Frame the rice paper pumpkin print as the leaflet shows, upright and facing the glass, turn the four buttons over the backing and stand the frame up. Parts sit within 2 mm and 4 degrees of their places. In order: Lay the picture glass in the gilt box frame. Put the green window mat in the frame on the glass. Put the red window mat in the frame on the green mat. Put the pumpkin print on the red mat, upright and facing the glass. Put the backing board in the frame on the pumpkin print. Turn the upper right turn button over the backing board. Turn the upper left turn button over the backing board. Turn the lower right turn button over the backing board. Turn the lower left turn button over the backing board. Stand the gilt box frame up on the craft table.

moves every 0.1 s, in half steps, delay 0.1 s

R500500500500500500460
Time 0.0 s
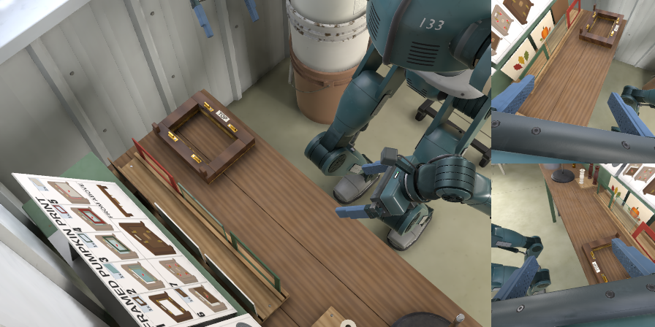C562 R472766477532554422415480451110e503726574 L529768370430567527552521583110e625780353

R505504487500498500460 L513506499
R513508468503496501460 L532514499503498501500
R521512447504492500460 L553524497505498502500
R529516431504488500460 L570534496505498502500
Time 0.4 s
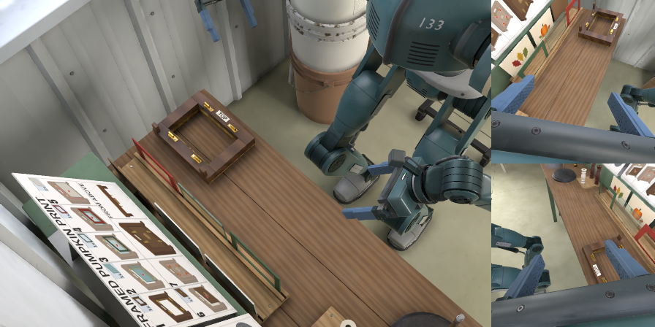C562 R473767472534556424417480448085e501727573 L534770370430566527551520584110e629780354

R532520423504488500460 L577538497505496502500e598514551
R533518420504488500460 L579538496e574542566
R532518418504488500463 L582542493504498500500e558556579
R535520415504488500500 L586546491507496501500e562548589
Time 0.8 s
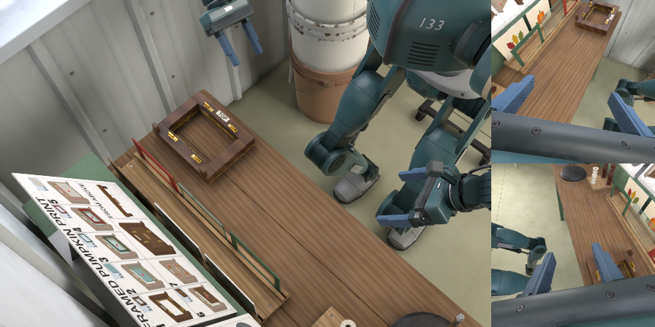C562 R480772455541559430422482440050e486736565 L550777369428564527549518586110e649784365

R536522412504486500500 L590546492507496501500e559542596
R536522408505486502500 L592546495505496502500
R536522406507486501500 L592546502504498500500
R538522407506486499500 L592544510504498500500
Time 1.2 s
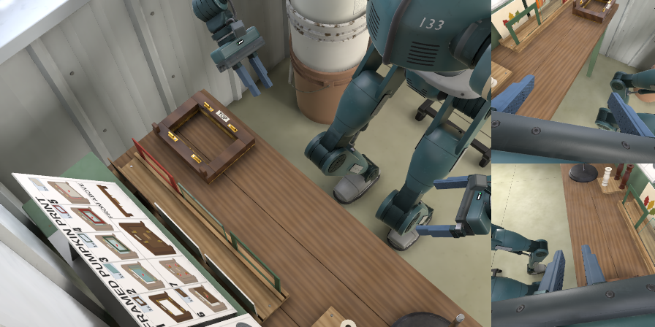C562 R488777436547562438429485431026e470756546 L570787368426561528545516588110e660795386

R539522409504486500500 L591542519507498501500
R537522410505486502500 L591542528507496501500
R537522410505486502500 L591540535507496501500e526498611
R537524410507486501500 L588538543e541468611
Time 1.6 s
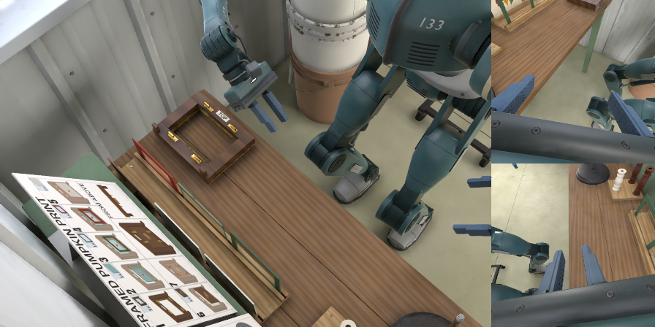C562 R495782416554565446437488423026e462767520 L590796372424559528543513589110e666800409

R536522412506486499500 L588536547507498501500e532464608
R530518428504490500500 L584532553507496501500e509476607
R520514450503492501500 L578528555507496501500e495482600
R509506475 L563524549505498502500
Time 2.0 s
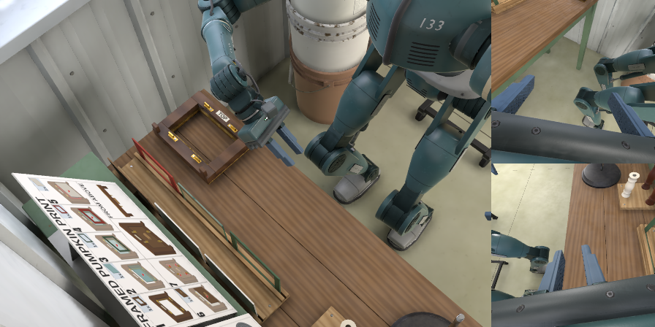C562 R503787397558568455446492416026e463771493 L610803384422556528540509591110e671793439

L544518536505500502500
R500500500 L523510518
R500500500 L508504508502500499500
hold
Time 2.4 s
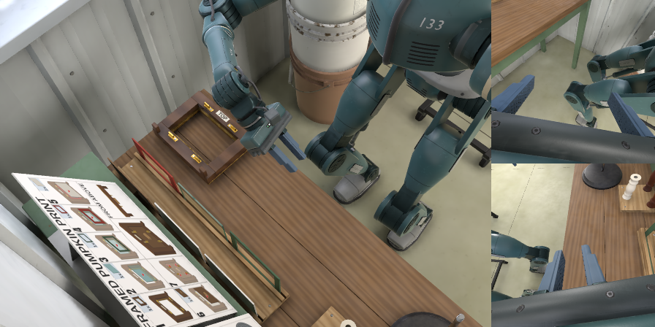C562 R503787396558568455446491416026e463771492 L616805389422555529540508592110e670791446

hold
B501500499
B508498492
B522494479
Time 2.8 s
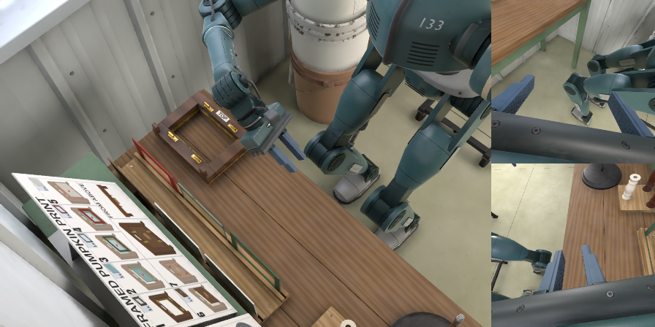C562 R502787396558568455445491417026e463771493 L615806388422555530540508591110e669791444

B537490465
B548487454
B554485449
B553485449
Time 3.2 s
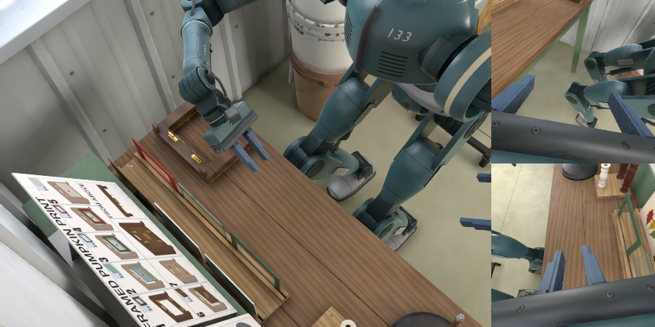C562 R475787399552568448435491424026e448771499 L586806376426555540552508585110e647791425

B547487455
B537490465
B523494478
hold
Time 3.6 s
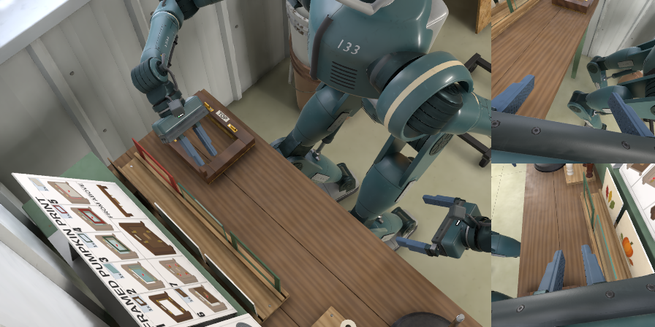C562 R451787403546568442427492432026e437771506 L559806369432555548561507579110e625791410

hold
hold
hold
hold
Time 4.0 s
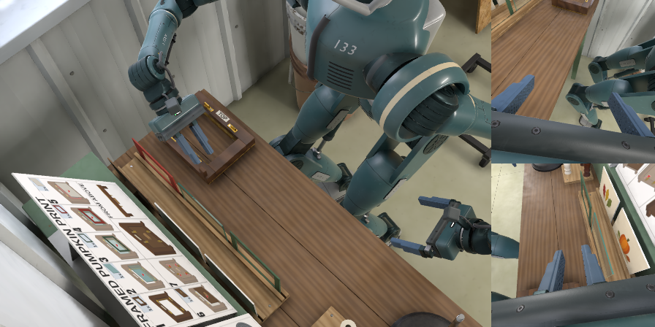C562 R452787403546568442427491432026e437771506 L560806369431555547561508579110e626791411

hold
R499506487502500499500
R494514472
R492522456503500497500
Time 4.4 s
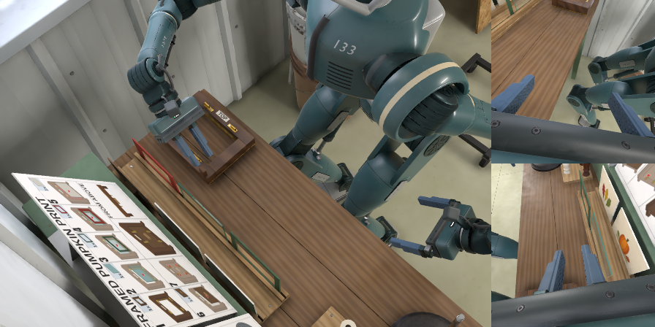C562 R452788402546568443427492432026e437771505 L560806369431555547561508579110e626791411

R490526446505500496500
R489530444507500495500
R488530446505500496500
R485532461505500496500
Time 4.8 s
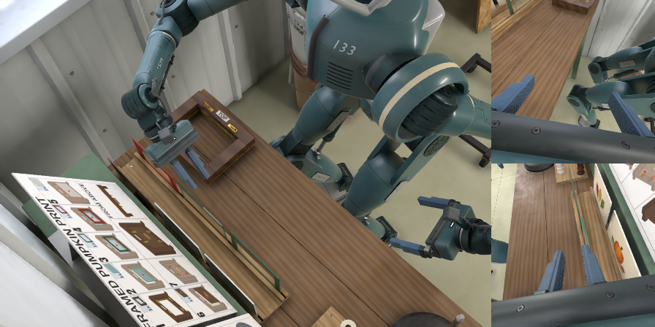C562 R449793390549568446427497432026e437772493 L560806369431555547561508579110e626791411

R484534474
R487536486
R495538493
R499534498
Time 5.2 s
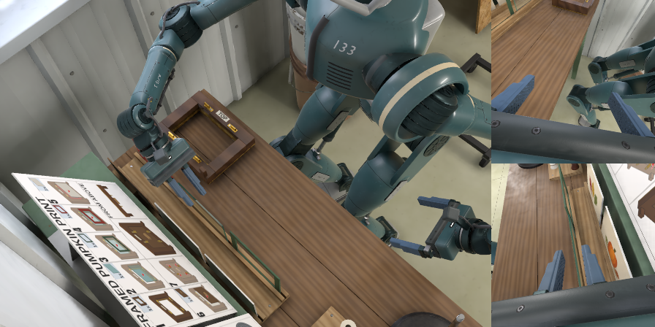C562 R446802385550568447427499431026e440774486 L560806369431555547561508579110e626791411

R500528500
R500518500
R500510500
R500506500
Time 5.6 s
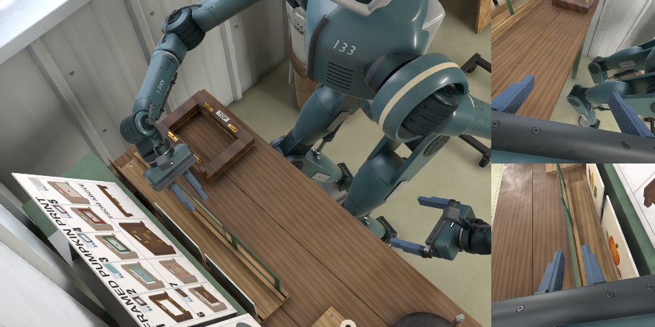C562 R446806385550568447427499432026e440776486 L560806369431555547561508579110e626791411

hold
hold
R501498502502500499474
hold
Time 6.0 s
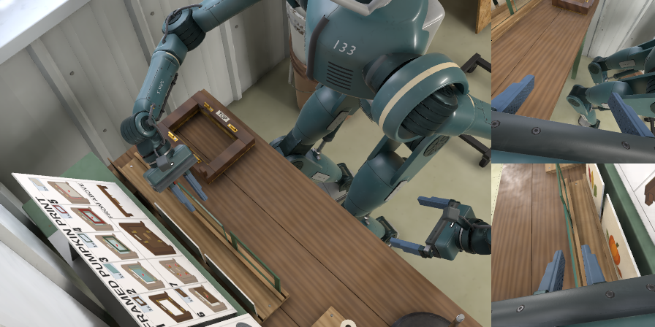C562 R446807385550569447427499432026e441776486 L560806369431555547561508579110e626791411

R500500500500500500500
hold
hold
hold
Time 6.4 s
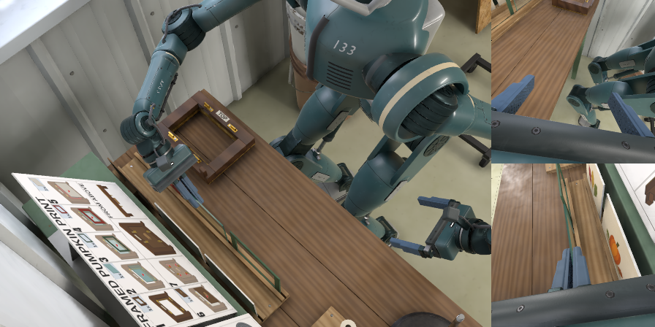C562 R446807385550569447427500432003e441776486 L560806369431555547561508579110e626791411

hold
hold
R500480500
R503456501
R503426503
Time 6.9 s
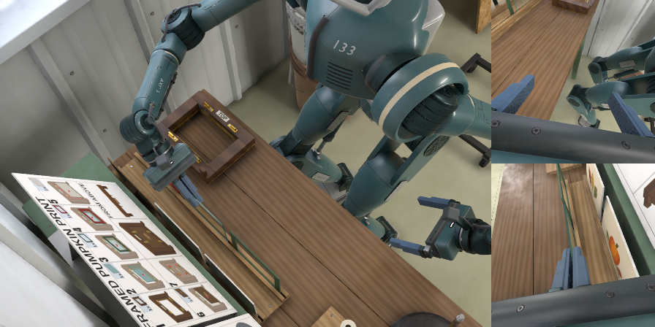C562 R446802385549569447427500432003e440774486 L560806369431555547561508579110e626791411

R506412508498500501500
R517428523493500505500
R526458545488498512500
R512484569482494514500
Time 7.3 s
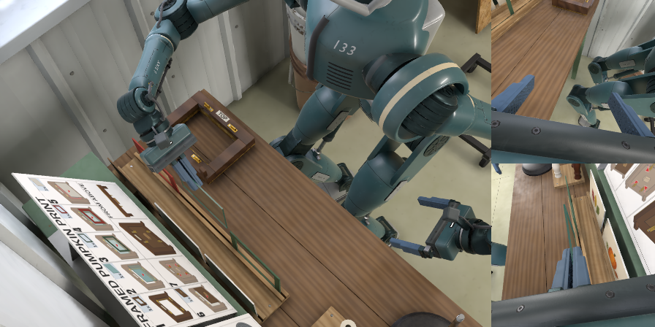C562 R450788390546569444427493432003e437770493 L560806369431555547561508579110e626791411

R493500586480490515500
R483508592480488515500
R481508593479488518500
R481508593479488518500
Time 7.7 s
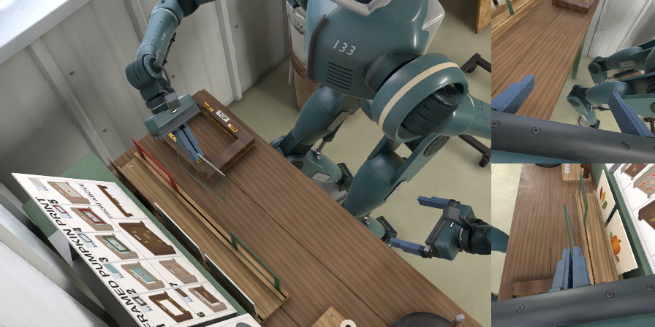C562 R448789410543565437435474429003e439773515 L560806369431555547561508579110e626791411

R482508595481488517500
R481508593481488517500
R481508593481488517500
R483510592480488515500
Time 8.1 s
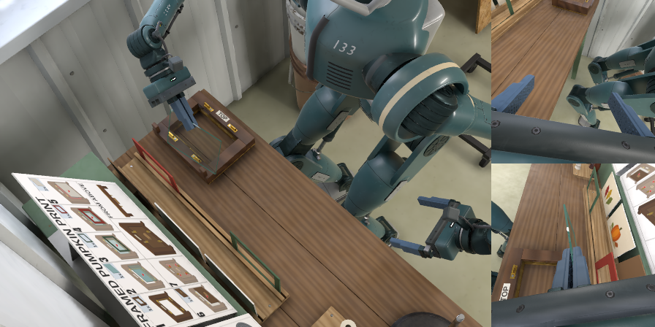C562 R444790430541561432446455429003e447773537 L560806369431555547561508579110e626791411

R489514585480488515500
R502528571484490513500
R517540556487492510500
R523540538490494507500
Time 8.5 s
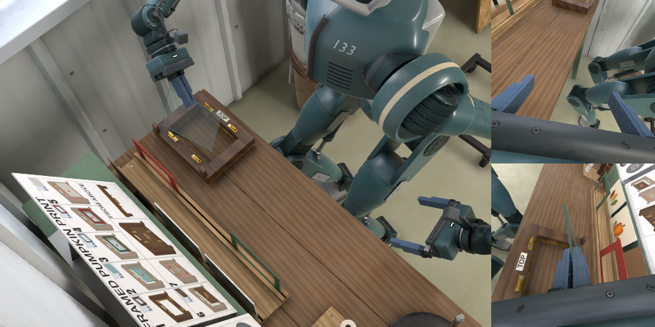C562 R445796446540555427456442432003e457769553 L560806369431555547561508579110e626791411

R519530524493496505500
R509516511
R503506503
hold
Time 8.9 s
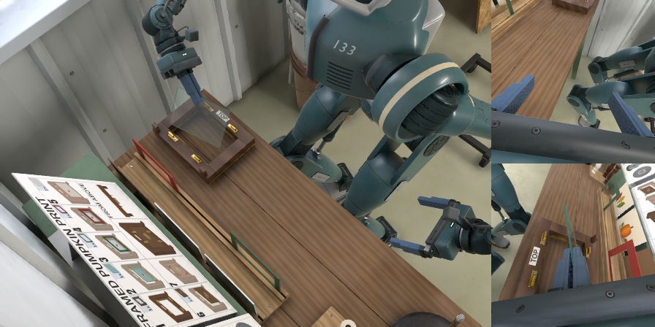C562 R447800449541554426459439433003e460767556 L560806369431555547561508579110e626791411

hold
R499512503
R497524503501498502500
R499528503
